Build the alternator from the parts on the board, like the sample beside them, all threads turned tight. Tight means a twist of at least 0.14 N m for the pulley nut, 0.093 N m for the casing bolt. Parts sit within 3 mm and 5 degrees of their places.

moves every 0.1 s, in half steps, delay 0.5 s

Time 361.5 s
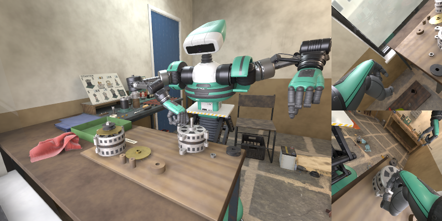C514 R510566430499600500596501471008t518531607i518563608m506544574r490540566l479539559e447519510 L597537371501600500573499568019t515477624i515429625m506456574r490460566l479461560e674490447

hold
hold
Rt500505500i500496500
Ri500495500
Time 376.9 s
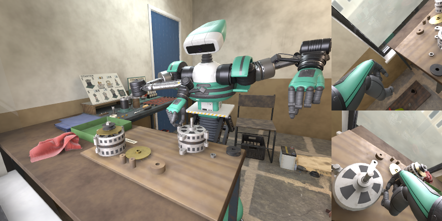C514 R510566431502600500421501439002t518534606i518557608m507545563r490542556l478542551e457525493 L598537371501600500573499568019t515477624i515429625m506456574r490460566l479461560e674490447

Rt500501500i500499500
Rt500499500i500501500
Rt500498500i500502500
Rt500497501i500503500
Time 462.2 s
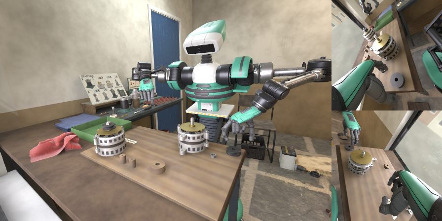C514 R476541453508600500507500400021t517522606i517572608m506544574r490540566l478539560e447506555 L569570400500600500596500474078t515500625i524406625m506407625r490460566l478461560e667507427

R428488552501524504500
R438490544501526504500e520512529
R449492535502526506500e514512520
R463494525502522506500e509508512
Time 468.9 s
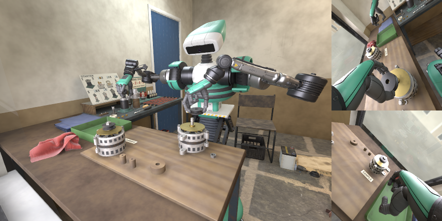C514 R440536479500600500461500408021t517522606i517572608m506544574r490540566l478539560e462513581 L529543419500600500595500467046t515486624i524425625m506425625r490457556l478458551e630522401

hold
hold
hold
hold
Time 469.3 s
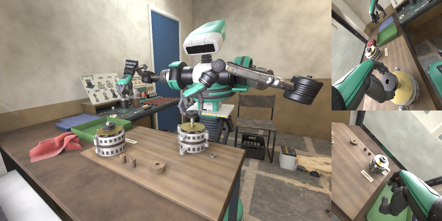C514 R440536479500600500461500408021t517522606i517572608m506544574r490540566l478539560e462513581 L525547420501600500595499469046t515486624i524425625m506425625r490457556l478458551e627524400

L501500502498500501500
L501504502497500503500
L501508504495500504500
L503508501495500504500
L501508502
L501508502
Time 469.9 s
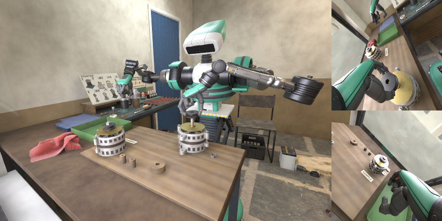C514 R440536479500600500461500408021t517522606i517572608m506544574r490540566l478539560e462513581 L525547420500600500595500470046t515486624i524425625m506425625r490457556l478458551e627524400

L500510500498500501500
L500510500
L500510500t503480497m499511497
L500508500
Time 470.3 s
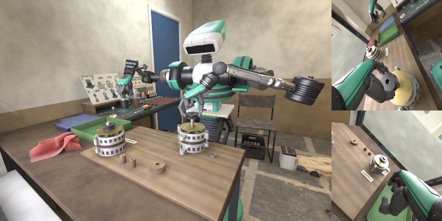C514 R440536479500600500461500408021t517522606i517572608m506544574r490540566l478539560e462513581 L526549420497600497595502470046t515486624i524425625m506425625r490457556l478458551e629524401

L500508500
L500508500e504496500
L501510502
L503508501
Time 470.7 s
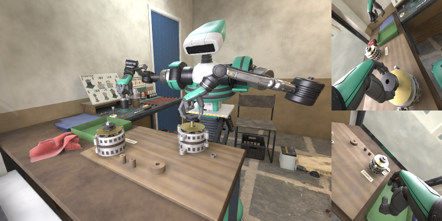C514 R440536479500600500461500408021t517522606i517572608m506544574r490540566l478539560e462513581 L525551421497600497595502470046t515486624i524425625m506425625r490457556l478458551e629525401

L503508501
L500508500
L500510500t500480497m500511497
L500510500
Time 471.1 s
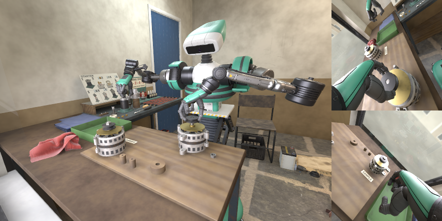C514 R440536479500600500461500408021t517522606i517572608m506544574r490540566l478539560e462513581 L525553421497600497595502470046t517486624i524425625m506425625r490457556l478458551e630525401

L500508500
L500504500
L500502500
hold
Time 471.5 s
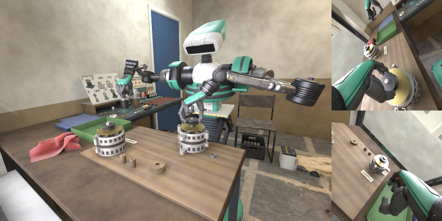C514 R440536479500600500461500408021t517522606i517572608m506544574r490540566l478539560e462513581 L526555421497600497595502470046t517486624i524426625m506425625r490457556l478458551e631526402

hold
Lt500489499i500506499m500506498
Lt500499500i500501500m500501500
Lt500501500i500499500m500499500
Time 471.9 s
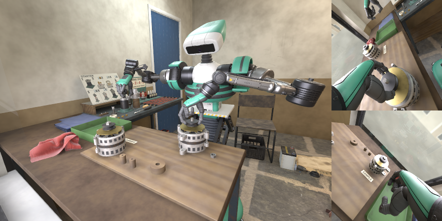C514 R440536479500600500461500408021t517522606i517572608m506544574r490540566l478539560e462513581 L526557421497600497595502470046t516486624i524426625m506425625r490457556l478458551e631526402

Lt500501500i500498500m500498500
Lt500501500i500498500m500497500
Lt500502500i500498500m500497500
Lt500508500i499491500m500491500r500501502l500501501
L501500502i499489500m500490500r500502506l501502505
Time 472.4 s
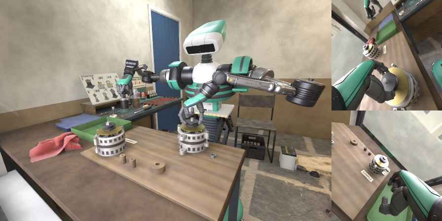C514 R440536479500600500461500408021t517522606i517572608m506544574r490540566l478539560e462513581 L526557420497600497595502470048t515488624i524425625m506425625r490457556l478458551e631526402

Lt500504500i500492500m500492500r500501504l500501503
Lr500503504l501501505
Lt500499500r500502504l501501504
hold
Ll500500502
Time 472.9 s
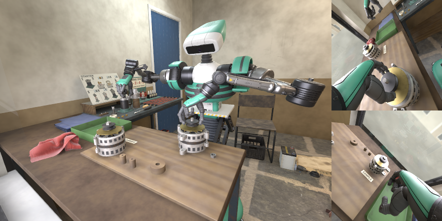C514 R440536479500600500461500408021t517522606i517572608m506544574r490540566l478539560e462513581 L526557420497600497595502470061t515493624i524417625m506417625r490458557l478459552e631526402

Lr500499502l500500501
hold
hold
R507488491500502500500 L500484500
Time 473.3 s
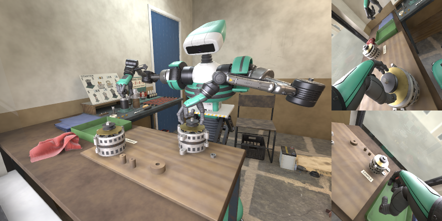C514 R440536479500600500461500408021t517522606i517572608m506544574r490540566l478539560e462513581 L526557421497600497595502470068t515495624i524412625m506412625r490461563l479461558e631526402

R517480478500504500500 L502466499
R531484460501504502500 L510450492500496500500
R545496444501504502500 L524446484502490499500
R558508428500504500500 L547454467502480499500
R567514418499504498500 L571468451502472499500
R574520415500504500500 L586480440502468499500
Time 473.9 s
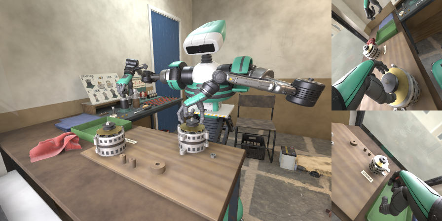C514 R441534478500600500460500408021t517522606i517572608m506544574r490540566l478539560e461512581 L526555421497600497595502470068t515495624i524412625m506412625r490460566l479461559e631526402

R578520414498504501500 L590484439502468499500
R579522416498506501500e466472391 L590488439501468497500
R577522416 L590488439499468498500
R578522420500504500500 L590488439499468498500
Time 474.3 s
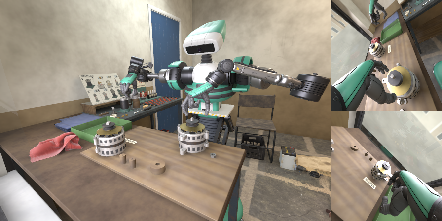C514 R450534465500600501457501410021t517522606i517572608m506544574r490540566l478539560e454509571 L532546416498600497598502479068t515495624i524412625m506412625r490460566l479461559e635522403

R582522423500504500500 L590486439502468499500
R585522426498506501500 L589488437502468499500
R586522428498506501500e517484379 L591488436502468499500e541468566
R586522430e527486382 L590488439502468499500e534476560
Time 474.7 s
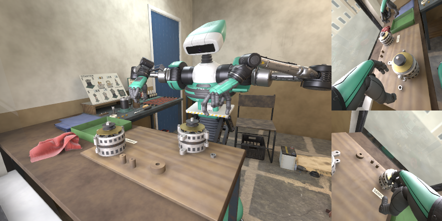C514 R466539447499600501454500411021t517522606i517572608m506544574r490540566l478539560e446504551 L551543403499600497600501503068t515495624i524412625m506412625r490460566l479461559e654514413

R588520433500504500500e537490385 L588488440502468499500e527480554
R592522438499506498500e545496390 L583488444500468500500e517482545
R593522440e554498395 L577490449499468498500
R595520441498504501500 L564490456501468497500
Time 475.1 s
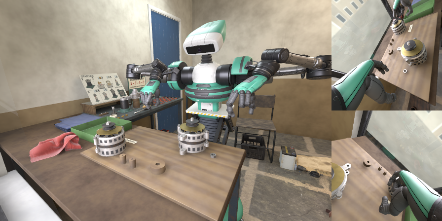C514 R483543431499600501451500413021t517522606i517572608m506544574r490540566l478539560e444501525 L569540391500600498597501525068t515495624i524412625m506412625r490460566l479461559e668505428

R597520445498504501500 L554492464502468499500
R599522446500506500500 L539496474500472500500
R598524449e584508418 L528496483500478500500
R597534451498504501500e586512428 L513498490500488500500
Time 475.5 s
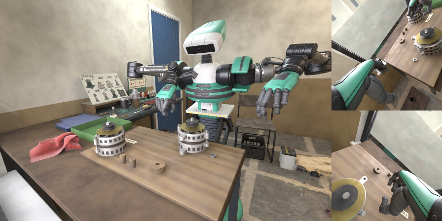C514 R501548417499600501448500415021t517522606i517572608m506544574r490540566l478539560e451498501 L587538378500600499588501547068t515495624i524412625m506412625r490460566l479461559e674500440

R590546456498504501500e584520439
R571562468497506499500e566544455
R551572476e548578468
R529574486498504501500e530594484
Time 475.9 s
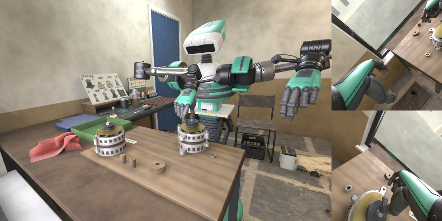C514 R521552406499600501445500416021t517522606i517572608m506544574r490540566l478539560e466500481 L597537371500600500577500564068t515495624i524412625m506412625r490460566l479461559e675498445

R514564492500504500500e521584494
R506546498499504498500e511560502
R503534501498504501500e506542504
R501516502498502501500
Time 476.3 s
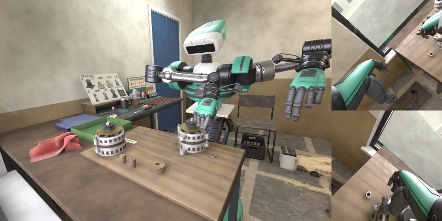C514 R538563397498600500442499418021t517522606i517572608m506544574r490540566l478539560e482504468 L598537370500600500574500567068t515495624i524412625m506412625r490460566l479461559e675497446

hold
hold
R500500500
hold
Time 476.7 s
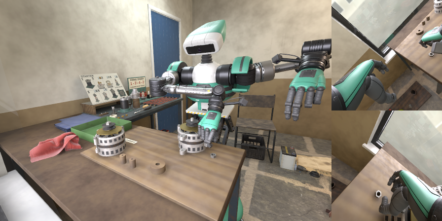C514 R541575396498600501440500420021t517522606i517572608m506544574r490540566l478539560e487521466 L598537371500600500574500567068t515495624i524412625m506412625r490460566l479461559e675498446

R500500500
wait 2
R500510500
R500522500e501524504
R500534500e503540507
R500538500e504538509
R500536500e504532509
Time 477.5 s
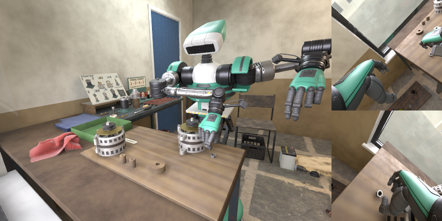C514 R541577396498600500440499420021t517522606i517572608m506544574r490540566l478539560e488523466 L598537371500600500574500567068t515495624i524412625m506412625r490460566l479461559e675498445

R500530500e503526507
R501522502e502524506
R500514500e502520506
hold
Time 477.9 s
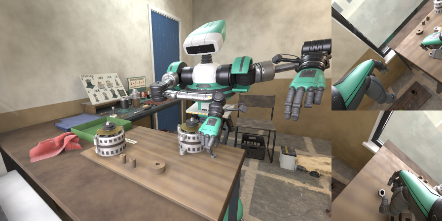C514 R541582396498600500440499420021t517522606i517572608m506544574r490540566l478539560e488528467 L598537371500600500574500567068t515495624i524412625m506412625r490460566l479461559e675498445

hold
hold
R501506502497500499500t500505500i500495500
R501504502
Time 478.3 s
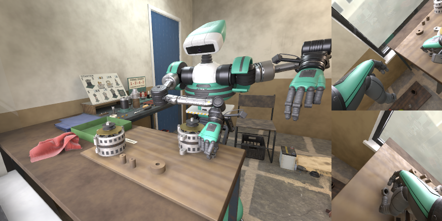C514 R541587396498600501440499420021t517522606i517572608m506544574r490540566l478539560e489533468 L598537371500600500574500567068t515495624i524412625m506412625r490460566l479461559e675498445

R501502502i501495500
R503500501t500502500i501495500
Ri501495500
Rt500502500i500495500
Rt500503500i500495500
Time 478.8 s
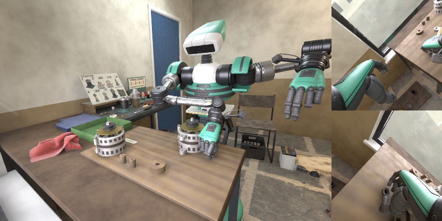C514 R541587396499600501440500420017t517524606i517569608m506544574r490540566l478539560e489534469 L598537371500600500574500567068t515495624i524412625m506412625r490460566l479461559e675498445

R501500502t500504500i500495500
Rt500501499i500497498
Rt501506497i502494496m500500498r500501498l501500498
Rt501510495i502490493m500500497r500500497
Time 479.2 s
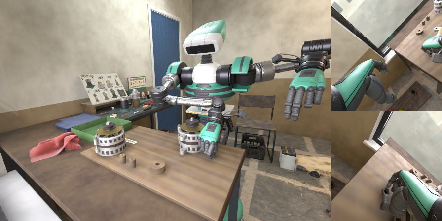C514 R541587396499600501440500420011t517528606i518563608m506544574r490540566l478539560e489534469 L598537371500600500574500567068t515495624i524412625m506412625r490460566l479461559e675498445

R501500502t501510495i502489494m500500497r500500497l501500497
Rm500500497r500500497
Rm500500497r500500497l501500497
Rm500500497r500500497
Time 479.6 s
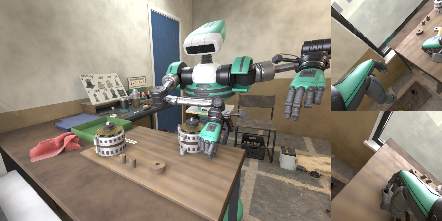C514 R541587396499600500440500420009t517529607i518561609m506544574r490540566l478539560e489534469 L598537371500600500574500567068t515495624i524412625m506412625r490460566l479461559e675498445

hold
Rm500500497r500501497l500500498
R500494500500498500500
R501488502498492501500m500500497r500501498l500501498
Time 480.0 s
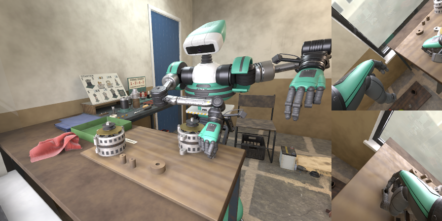C514 R541587396499600501440500420008t518530607i518562608m506544570r490540562l479539556e489534469 L598537371500600500574500567068t515495624i524412625m506412625r490460566l479461559e675498445

R501476502498482501500
R498468501498472501500m500501498r499501498l500501499
R498456501498464501500
R498450501500460500500
R499444503500460500500r500502499l500501499
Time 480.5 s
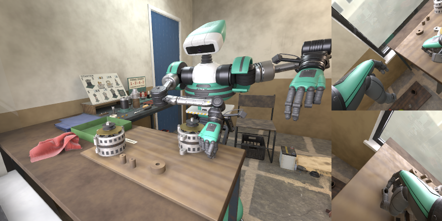C514 R541587396499600501440500420008t518530607i518562608m507544566r490541558l479539553e489534469 L598537371500600500574500567068t515495624i524412625m506412625r490460566l479461559e675498445

R499442503499460498500e463468515
R497442503499458498500
R495440504500458500500
R496442506500460500500
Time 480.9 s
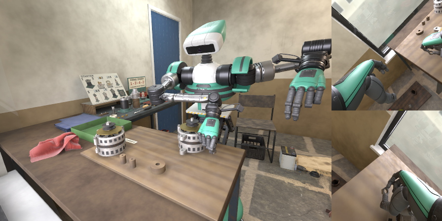C514 R541581396498600500456499410009t518530607i518562608m507545563r490541556l479541552e484531470 L598537371500600500574500567068t515495624i524412625m506412625r490460566l479461559e675498445

R496442506499460498500
R494444507499460498500
R492442507500458500500
R493442509500458500500
